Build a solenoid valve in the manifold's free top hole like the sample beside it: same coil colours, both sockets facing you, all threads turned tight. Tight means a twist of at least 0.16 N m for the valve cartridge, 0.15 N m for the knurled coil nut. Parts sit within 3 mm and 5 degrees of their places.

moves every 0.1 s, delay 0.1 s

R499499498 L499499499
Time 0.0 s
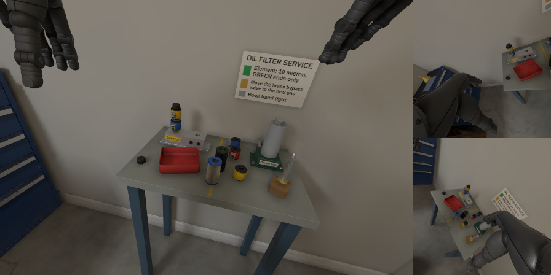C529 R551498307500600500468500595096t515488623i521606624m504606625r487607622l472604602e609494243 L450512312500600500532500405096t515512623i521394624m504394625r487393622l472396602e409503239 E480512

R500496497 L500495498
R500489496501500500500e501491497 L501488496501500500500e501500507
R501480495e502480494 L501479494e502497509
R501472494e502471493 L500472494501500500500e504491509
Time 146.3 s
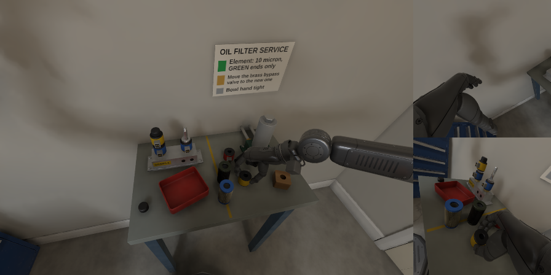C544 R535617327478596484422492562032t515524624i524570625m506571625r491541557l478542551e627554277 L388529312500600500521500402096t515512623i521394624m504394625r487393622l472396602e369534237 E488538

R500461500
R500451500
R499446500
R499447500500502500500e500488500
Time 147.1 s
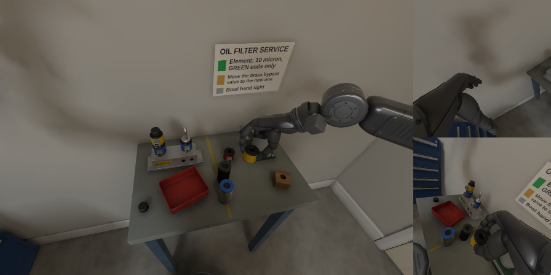C544 R534586328477596486428492569032t515524624i524570625m506571625r490542556l478542551e628548275 L388529312500600500521500402096t515512623i521394624m504394625r487393622l472396602e369534237 E488538

R487494505500520501500
R487495505500521501500
R486495505500521500500
R486495505500521500500
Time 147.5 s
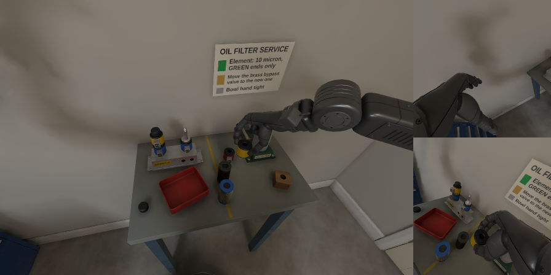C544 R528584331474596494451492587032t515524624i524570625m506571625r490542556l478542551e625545281 L388529312500600500521500402096t515512623i521394624m504394625r487393622l472396602e369534237 E488538

R486495505500520500500e485488522
R486496505500521500500e481486523
R487496505500521500500e479485524
R487496504500521500500
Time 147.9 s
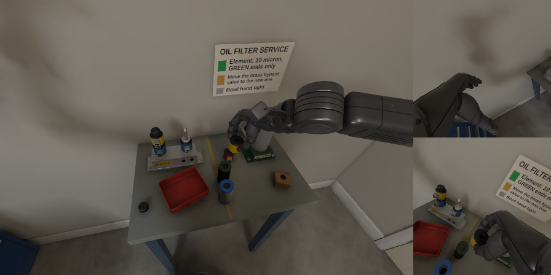C544 R523583333473596500474492596032t515524624i524570625m506571625r490542556l478542551e620542287 L388529312500600500521500402096t515512623i521394624m504394625r487393622l472396602e369534237 E488538

R487495504501521500500
R486495504500521500500
R486496505500521500500
R486495505500521500500
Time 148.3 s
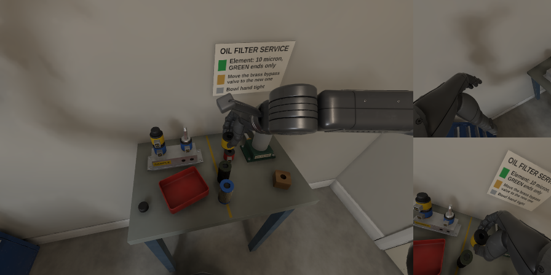C544 R518581335474596508502492600032t515524624i524570625m506571625r490542556l478542551e610536297 L388529312500600500521500402096t515512623i521394624m504394625r487393622l472396602e369534237 E488538

R487496505500520500500
R486495504500520500500e462486521
R487496504500520500500e459485518
R486495504500521499500
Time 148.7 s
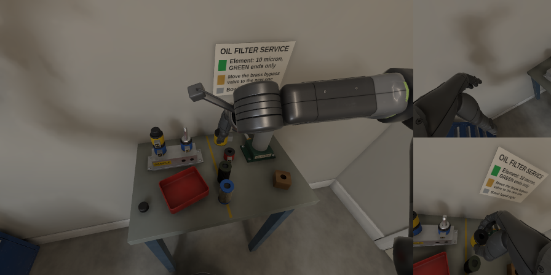C544 R512580338478596515529492595032t515524624i524570625m506571625r490542556l478542551e597532307 L388529312500600500521500402096t515512623i521394624m504394625r487393622l472396602e369534237 E488538

R487496505500521499500
R486496505500520500500
R486496505501520500500e460483507
R486495505501520500500e460473501
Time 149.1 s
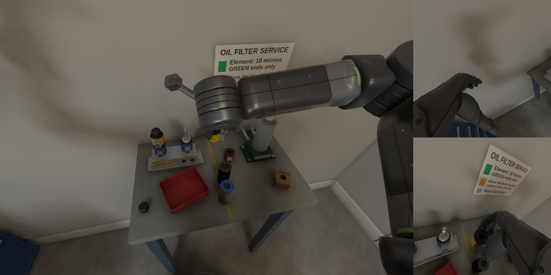C544 R507580340483596520554492584032t515524624i524570625m506571625r490542556l478542551e581528313 L388530312500600500521500402096t515512623i521394624m504394625r487393622l472396602e369535237 E488538

R487494505501521500500e458468496
R487494505500521500500e458472494
R487495505500521500500e458475492
R487496506500521500500e457477490
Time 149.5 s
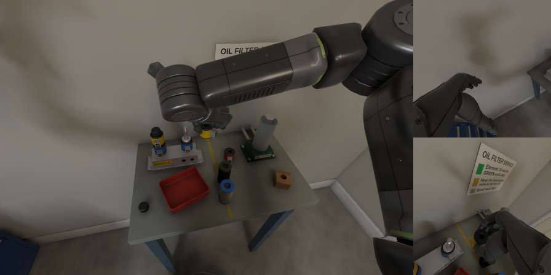C544 R501578343490596525576491565032t515524624i524570625m506571625r490542556l478542551e565517312 L388529312500600500521500402096t515512623i521394624m504394625r487393622l472396602e369534237 E488538

R487495506500520500500e458484491
R486495506500520500500e462493494
R486495505500520500500e465504499
R487496505500520500500e466507499
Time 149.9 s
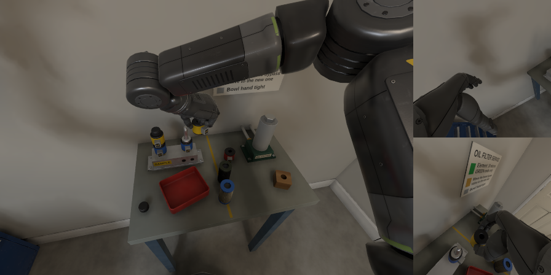C544 R495576346498596526592491538032t515524624i524570625m506571625r490542556l478542551e546511309 L388529312500600500521500402096t515512623i521394624m504394625r487393622l472396602e369534237 E488538

R487495506500520500500e465505496
R486496506501520500500
R486495506501520500500
R487496505500520500500
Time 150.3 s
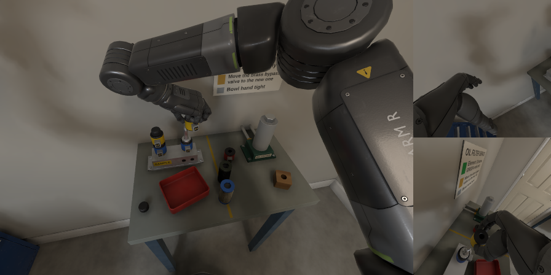C544 R490575348505596526598491515032t515524624i524570625m506571625r490542556l478542551e536513308 L388529312500600500521500402096t515512623i521394624m504394625r487393622l472396602e369534237 E488538

R489498505500518501500
R491501504501515500500e474513495
R495503503501510500500e480508495
R497503501501505500500e485504496
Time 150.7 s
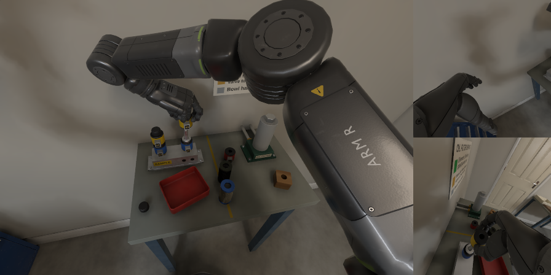C544 R486576350512596525599491490032t515524624i524570625m506571625r490542556l478542551e523519306 L389529312500600500521500402096t515512623i521394624m504394625r487393622l472396602e370534237 E488538

R500501500500502501500
R501500499t503520494r500501500
hold
hold
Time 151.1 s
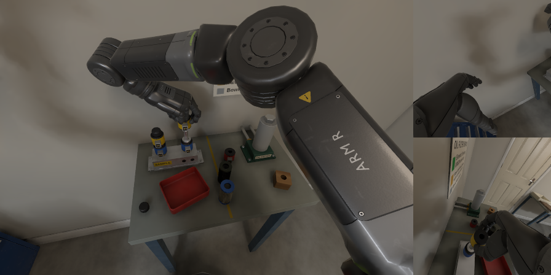C544 R485577351511596524599491488032t516524624i524570625m506571625r490543556l478542551e522520307 L388529312500600500521500402096t515512623i521394624m504394625r487393622l472396602e369534237 E488538

hold
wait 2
R503498498t500520495
hold
hold
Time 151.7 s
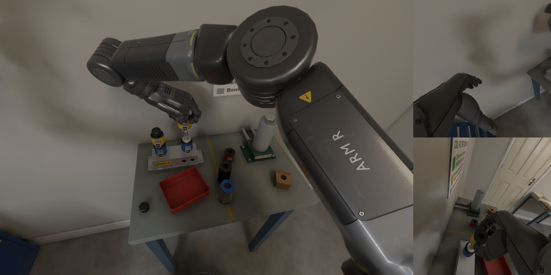C544 R485577350511596524599491488032t516524624i524570625m506571625r490543556l478542551e522520307 L388529312500600500521500402096t515512623i521394624m504394625r487393622l472396602e369534237 E488538

hold
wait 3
R502499500500501500500
R502500500500502500500
R502502500500502500500
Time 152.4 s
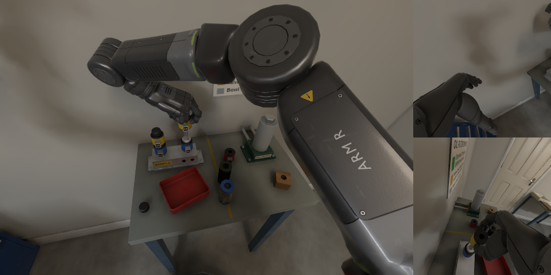C544 R486577350511596524599491488032t515524624i524570625m506571625r490543556l478542551e523520307 L388529312500600500521500402096t515512623i521394624m504394625r487393622l472396602e369534237 E488538

R502503500
R502504500500501500500
R502504499
R501504499
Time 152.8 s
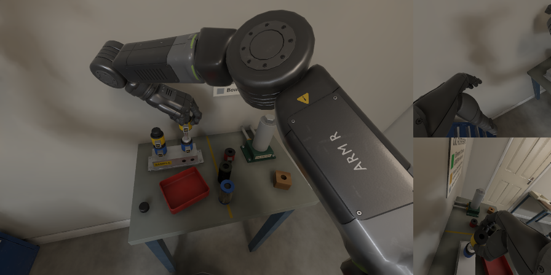C544 R486579351512596524599491486032t515524624i524570625m506571625r490543556l478542551e522521307 L388529312500600500521500402096t515512623i521394624m504394625r487393622l472396602e369534237 E488538

R501504499
R501504499
R502504499
R502504499
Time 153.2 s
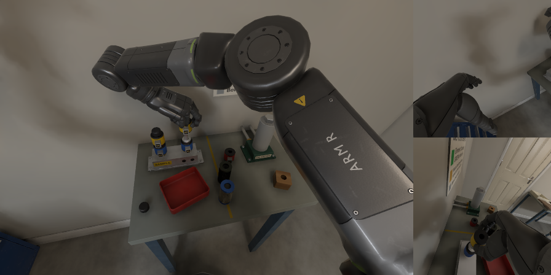C544 R486581351512596524599491485032t515524624i524570625m506571625r490543556l478542551e522523308 L388529312500600500521500402096t515512623i521394624m504394625r487393622l472396602e369534237 E488538

R502503499e500508504
R501503499e501508503
Re499504501
hold
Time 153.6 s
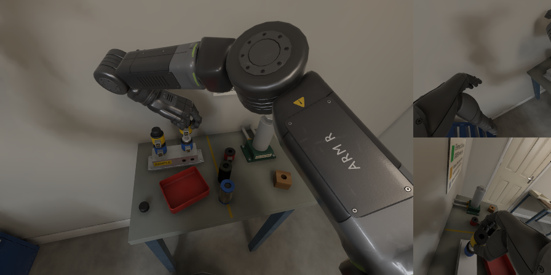C544 R486582350512596524599491485032t515524624i524570625m506571625r490543556l478542551e523524308 L389529311500600500521500402096t515512623i521394624m504394625r487393622l472396602e370534237 E488538

hold
hold
R502501499
R502504499
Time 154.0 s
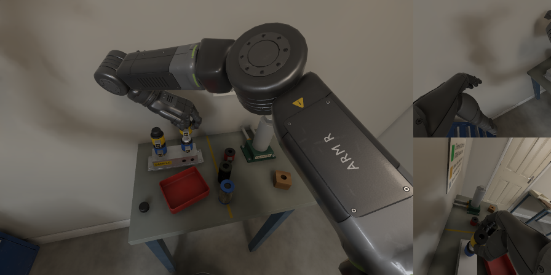C544 R486583351512596524599491485032t515524624i524570625m506571625r490543556l478542551e522524309 L388529312500600500521500402096t515512623i521394624m504394625r487393622l472396602e369534237 E488538

R502511499e499510504
R502516499e499515506
R502516499e499516506
R501512499e500513504
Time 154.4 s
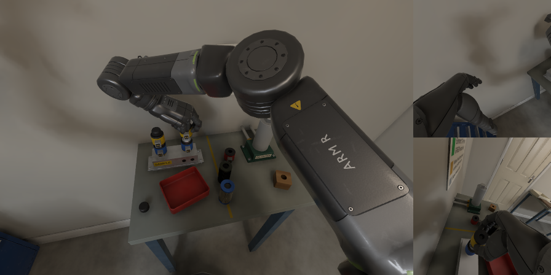C544 R486587351512596524599491485032t515524624i524570625m506571625r490543556l478542551e523527310 L389529312500600500521500402096t515512623i521394624m504394625r487393622l472396602e370534237 E488538

R501505499
R502502498
R502500499
hold
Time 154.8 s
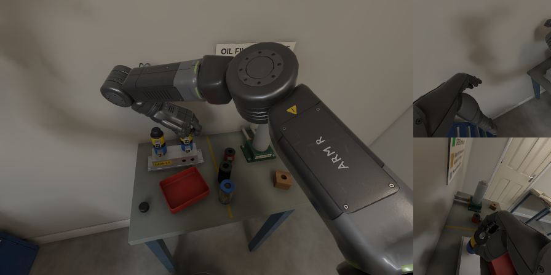C544 R486591351512596524599491485032t515524624i524570625m506571625r490543556l478542551e523530311 L389529312500600500521500402096t515512623i521394624m504394625r487393622l472396602e369534237 E488538

hold
hold
R502499499500496500500e502502502
R502499499500492500500e507503504
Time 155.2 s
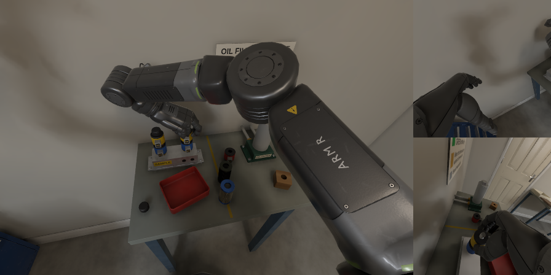C544 R486591351512596524599491485032t515524624i524570625m506571625r490543556l478542551e523530311 L388529312500600500521500402096t515512623i521394624m504394625r487393622l472396602e370534237 E488538

hold
Rt501516496i499493498m500493498
Rt500505499i500498500m500498500
Rt500499500i500501500m500501500
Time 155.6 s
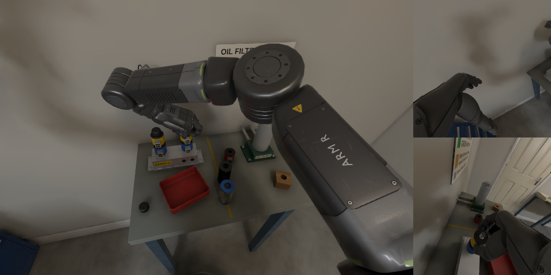C544 R486591351510596525599491492032t515523624i524570625m506571625r490543556l478542551e526531312 L388529312500600500521500402096t515512623i521394624m504394625r487393622l472396602e369534237 E488538

Rt500499500i500501500m500501500
Rt500498500i500502500m500502500
Rt500498500i500502500m500502500
Rt500494500i500506500m500506500r500499501l500499501
Ri500505500m500504500r500500503l500500503
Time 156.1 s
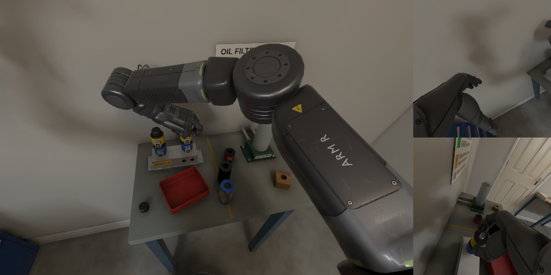C544 R486591351510596525599491492037t515521624i524572625m506574625r490543556l478542551e526531312 L388529312500600500521500402096t515512623i521394624m504394625r487393622l472396602e369534237 E488538

Rt500496500r500498506l501498505
Rt500499500r500499504l500499503
Rr500497504l501497504
R501498499r500498503l501499503
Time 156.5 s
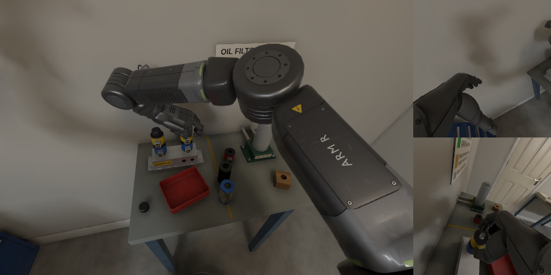C544 R486591351510596525599491492047t515516624i524577625m506578625r490541561l478540556e526531312 L388529312500600500521500402096t515512623i521394624m504394625r487393622l472396602e369534237 E488538

R501495499r500499504
R501489499r500500502
R501483499r500501502l500500501e498487495
R501479499l500500501e496482492
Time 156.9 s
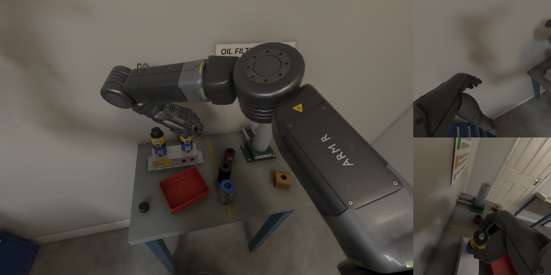C544 R486589351510596525599491492047t515516624i524577625m506578625r490540565l479539558e526530312 L388529312500600500521500402096t515512623i521394624m504394625r487393622l472396602e369534237 E488538

R501479499e495483492
R501485499500499500500
R501492499
hold
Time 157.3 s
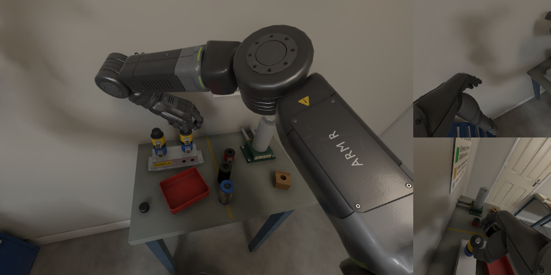C544 R486582351510596525599491493047t515516624i524577625m506578625r490540566l479539559e525524310 L388530312500600500521500402096t515512623i521394624m504394625r487393622l472396602e369534237 E488538

hold
R502499499
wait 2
R501497499t500501500
R501495499t500507500i499497500m500497500r500500499l500500499
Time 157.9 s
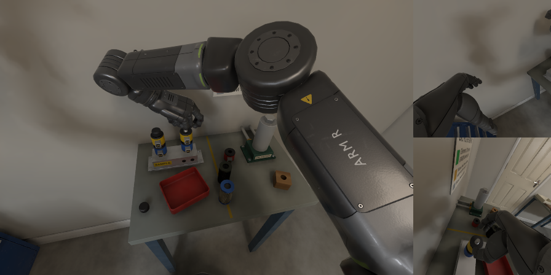C544 R486582351510596525599491493047t515516624i524577625m506578625r490540566l479539559e525524310 L388529312500600500521500402096t515512623i521394624m504394625r487393622l472396602e369534237 E488538

R499492496499497500500t500502500i500498500m500498500r500500501l501500500
R497491492498494500500t500504500i500498500m500498500r500499500
R495493488496490500500t501511498i500494499m500494499r500500498l500500498
R493498484495487500500t500502500i500499500m500499500r500500499l499500500
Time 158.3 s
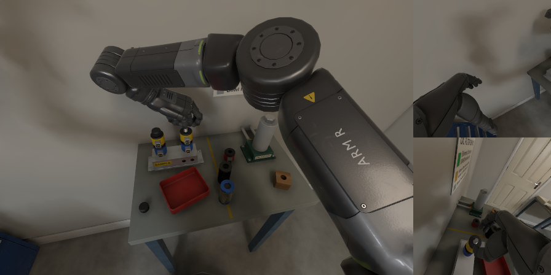C544 R485580350510597524600491497041t515519624i524575625m506575625r490540566l479539559e525523309 L388529312500600500521500402096t515512623i521394624m504394625r487393622l472396602e369534237 E488538

R491504481494484500500t500507499i500496500m500496499r500501499l500500499e504503503
R489507479493482500500t499494501i500502501m500502501r500500502l500500502e505506504
R489509479492481501500e505509506
R488509479492481501500i500502500r500500501e502509505
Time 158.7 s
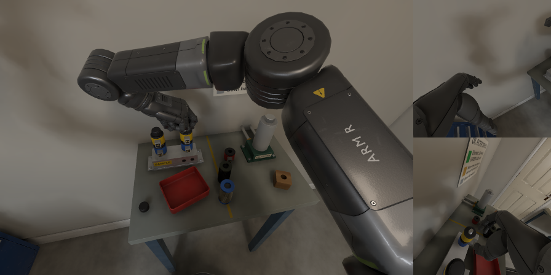C544 R481580342506598518598491518031t515526624i524572625m506572625r490540565l479539559e527522310 L388529312500600500521500402096t515512623i521394624m504394625r487393622l472396602e369534237 E488538

R489509478492481500500e502508504
R489509478493481500500e500512505
R489508479493482500500e500512505
R489510479493482500500e499513504
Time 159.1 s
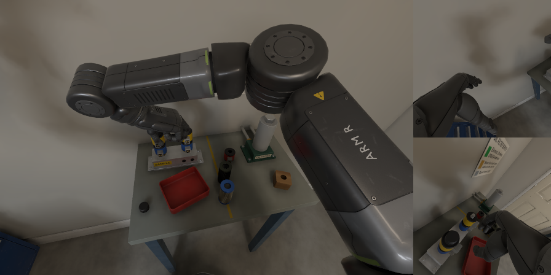C544 R475585333501600507588495546039t515520624i524574625m506574626r490540566l478539560e529527312 L388529312500600500521500402096t515512623i521394624m504394625r487393622l472396602e369534237 E488538

R488509479495481500500e496507501
R488510478496480501500e497503500
R487509477498480501500
R488509477499481500500
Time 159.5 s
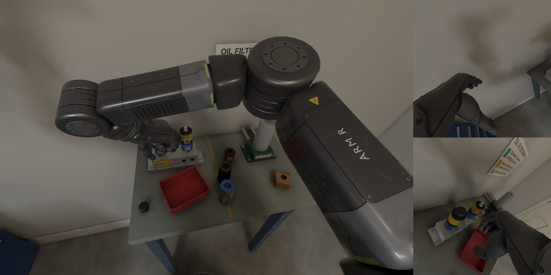C544 R471588325501600501576499566039t515520624i524574625m506574626r490540566l478539560e528529313 L388529312500600500521500402096t515512623i521394624m504394625r487393622l472396602e369534237 E488538

R488510477499481500500
R488510477499480500500
R488510477500480500500
R488510476500480500500e491509499
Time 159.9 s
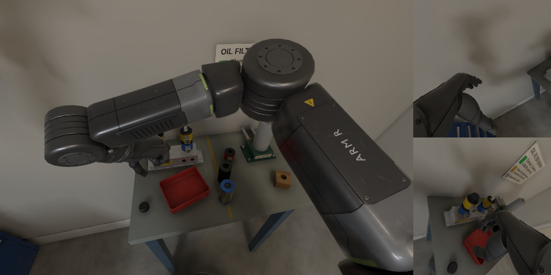C544 R466593317501600499556500583039t515520624i524574625m506574626r490540566l478539560e526529312 L388529312500600500521500402096t515512623i521394624m504394625r487393622l472396602e369534237 E488538

R488510477500480501500e492515501
R488511478500480501500e494513501
R490514481500483501500e493512500
R492519484500487500500e493518501
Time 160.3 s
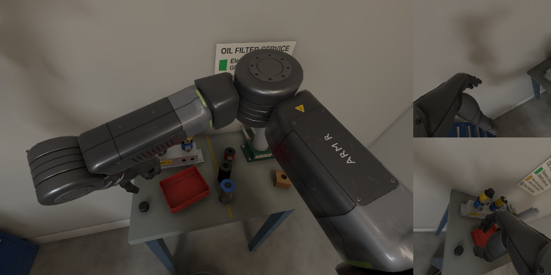C544 R460597308500600500531500595039t515520624i524574625m506574626r490540566l478539560e524533312 L388529312500600500521500402096t515512623i521394624m504394625r487393622l472396602e370534237 E488538

R495524489500492500500e494528503
R498526494500495500500e496533504
R501521498e498529503
R501514499e499521502
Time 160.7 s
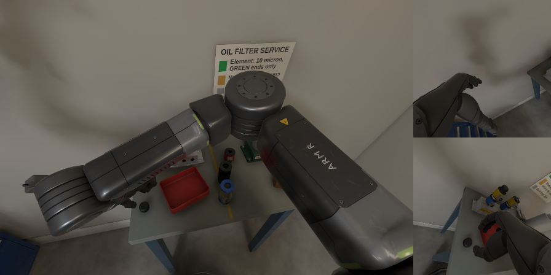C544 R457606304501600500518500598039t515520624i524574625m506574626r490540566l478539560e522543313 L388529312500600500521500402096t515512623i521394624m504394625r487393622l472396602e370534237 E488538

R501506500
hold
hold
hold
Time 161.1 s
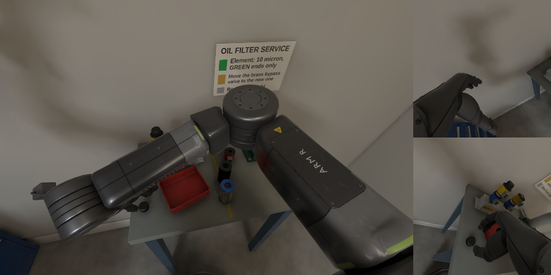C544 R457610303501600500517500599039t515520624i524574625m506574626r490540566l478539560e522548314 L389529312500600500521500402096t515512623i521394624m504394625r487393622l472396602e370534237 E488538

R501500499
R501503499
R501508499e499514500
R501513499e500525500
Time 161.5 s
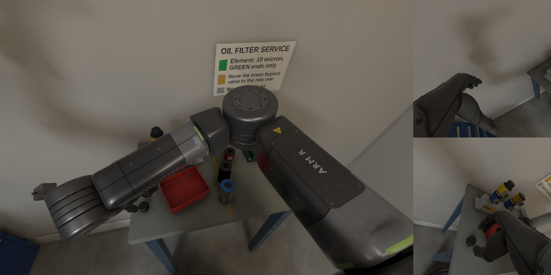C544 R457611303501600500517500598039t515520624i524574625m506574626r490540566l478539560e522548314 L388529312500600500521500402096t515512623i521394624m504394625r487393622l472396602e370534237 E488538

R501518499e501531500
R501520499500500501500e501531499
R501519499e501527498
R501515499t500504500i500497500m500496500e501521498
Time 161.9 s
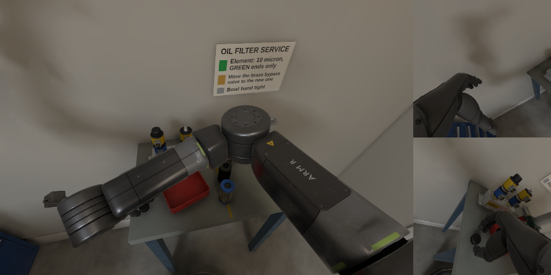C544 R457619303500600500517500598039t515520624i524574625m506574626r490540566l478539560e523561314 L388529312500600500521500402096t515512623i521394624m504394625r487393622l472396602e370534237 E488538

R501510499i500499500m500498500l501500499
R501505499t501508499i500497500m500496499r500500498l501500498
Rt500501500i500499500m500499500r499500500l501500500
Rt501505499i500497500m500496499r500500499l500500499
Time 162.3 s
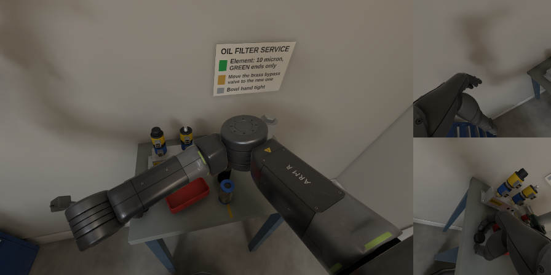C544 R457622303500600500517500598030t515526624i524571625m506571625r490540565l479539559e523564314 L388529312500600500521500402096t515512623i521394624m504394625r487393622l472396602e370534237 E488538

R501499500t500500501m500498500r500500501l500500501
Rt500503500i500495500m500495500
Rt500503500i500495500m500496500
Rt500505500i500495500m500495500
Rt500499500i500495500m500499500
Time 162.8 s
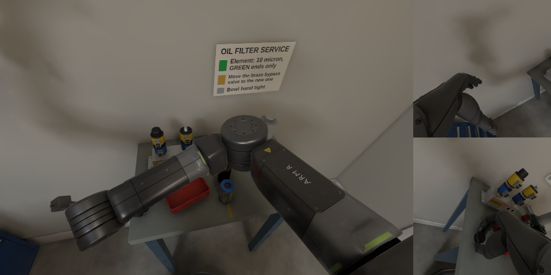C544 R457622303500600500517500598023t515528624i524566625m506566625r490540566l479539560e523564314 L388529312500600500521500402096t515512623i521394624m504394625r487393622l472396602e370534237 E488538

Rt500503499i500499499m500499499
Rt500509498i499497499m500497499r500500498l500500498
Rt501514496i499496498m500495498r500500497l501500497
Rt501510498i499496499m500496499
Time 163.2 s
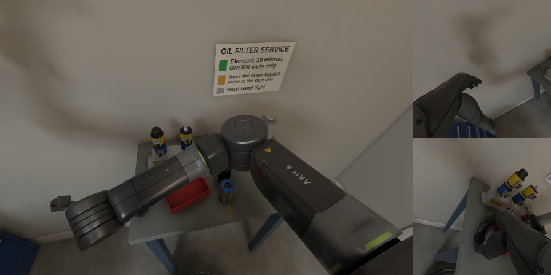C544 R457622303500600500517500598022t515528624i524565625m506565625r490540566l479539559e523564314 L388529312500600500521500402096t515512623i521394624m504394625r487393622l472396602e370534237 E488538

Ri499495499m500494498r500500497l501501497
Ri499494499r500500497
Rt500510498l500500498
Rr500500497l500500498
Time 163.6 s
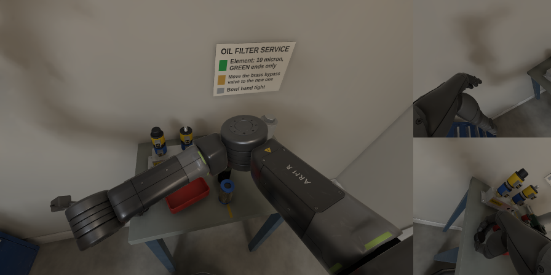C544 R457622303500600500517500598021t516529624i523565625m506564625r490540561l479540555e523564314 L388529312500600500521500402096t515512623i521394624m504394625r487393622l472396602e370534237 E488538

Rt500511497l500500498
R501498499r500501497l500501498
R501497499t501512496l500501498
R501491499
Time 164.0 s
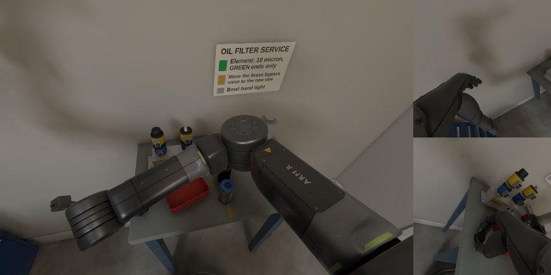C544 R457622303500600500517500598021t515529624i523565625m506564625r490540559l479540553e523564314 L388529312500600500521500402096t515512623i521394624m504394625r487393622l472396602e370534237 E488538

R501482499m500494498r500501498
R502472500i499494498l500501499
R504465502500498500500r499501499e504478504
R507463504500494500500t500512497r499502499e509465506
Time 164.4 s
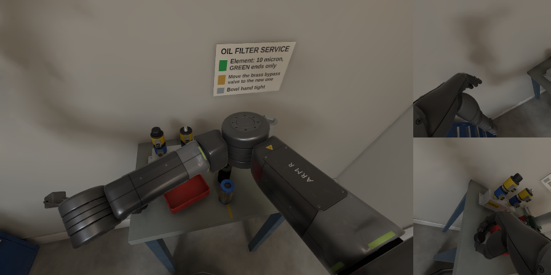C544 R457616303500600500517500598020t516529624i523565625m506565625r490541557l478541552e523562314 L388529312500600500521500402096t515512623i521394624m504394625r487393622l472396602e370534237 E488538

R511465507500490500500t500513497e518463508
R516472510500486500500e526468509
R520478513500483500500i499493498e534471509
R522482514500481500500e539473508
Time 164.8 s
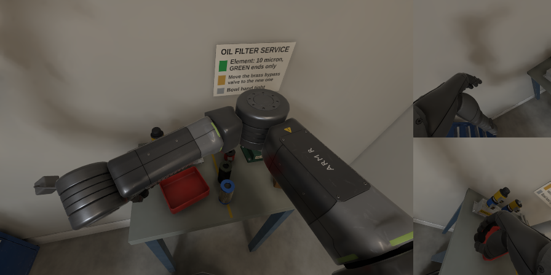C544 R462602307500600500502500600020t515529624i523565625m506565625r490543556l478542551e534546318 L389529312500600500521500402096t515512623i521394624m504394625r487393622l472396602e370534237 E488538

R522483514500481500500e543480507
R521483515499480500500e545486505
R520482516500480500500
R520482520500480500500e547499502
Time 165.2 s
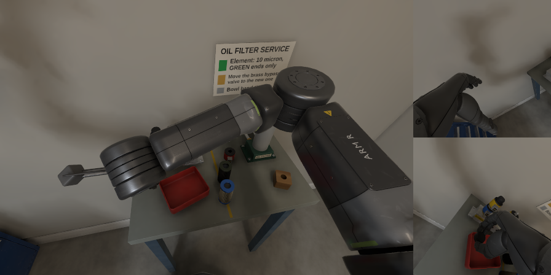C544 R470596313500600499476501597020t515529624i524565625m506565625r490543556l478542551e551539320 L388529312500600500521500402096t515512623i521394624m504394625r487393622l472396602e369534237 E488538

R519483524500481501500e547505500
R518484529499481501500
R516483535500480500500
R515483538500480500500
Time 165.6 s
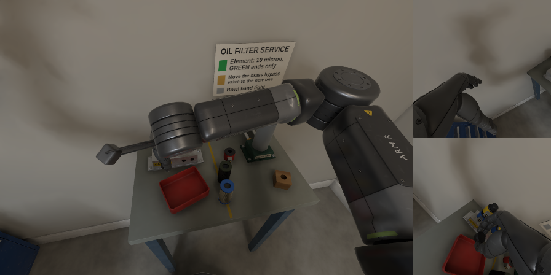C544 R476590323500600499451501587020t515529624i524565625m506565625r490543556l478542551e569541319 L388529312500600500521500402096t515512623i521394624m504394625r487393622l472396602e369534237 E488538

R514483540501480500500
R514483539500480501500
R514484539500480501500
R514486536500482500500
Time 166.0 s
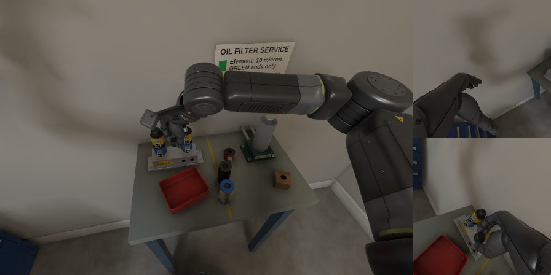C544 R482583338500600499430501571020t515529624i524565625m506565625r490543556l478542551e579543317 L388529312500600500521500402096t515512623i521394624m504394625r487393622l472396602e369534237 E488538

R512490531501485500500
R509495522501489500500
R506500513501493500500t501514496m500493497
R503501506501496500500
